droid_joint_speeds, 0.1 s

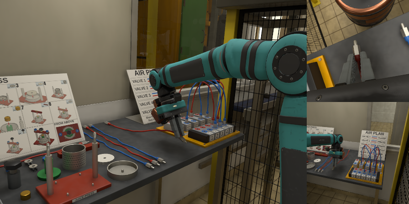R joints 22 4 101 -9 99 -4, 551 -233 74, -43 2 -90, 28 95 -12, 11. Base. Camera 70 540 402, 60 -76 -22, -78 -63 4

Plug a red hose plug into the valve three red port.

[0.11, -0.15, -0.04, -0.14, -0.28, 0.35, 1.00, 0.000, 0.000, 0.00]
